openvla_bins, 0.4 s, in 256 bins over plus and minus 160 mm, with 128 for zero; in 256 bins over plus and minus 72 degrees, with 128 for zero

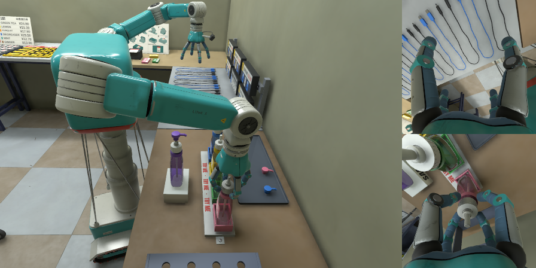R 75 140 571, -5 82 57, 23 56 -79, 41, tips 0 -27 124, 27 0 124, 0 27 123, -28 0 124. L -28 -403 1116, -5 82 57, 31 56 -77, 126, tips 0 73 123, 73 0 123, 0 -73 123, -73 0 123. Base. Camera 602, 5 -82 -57

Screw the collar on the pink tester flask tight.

127 128 128 132 55 77 85 128 128 128 128 128 128 128 128 128 128 128 128 128 128 128 128 128 128 255 128 128 128 128 128 128 128 128 128 128 128 128 128 128 128
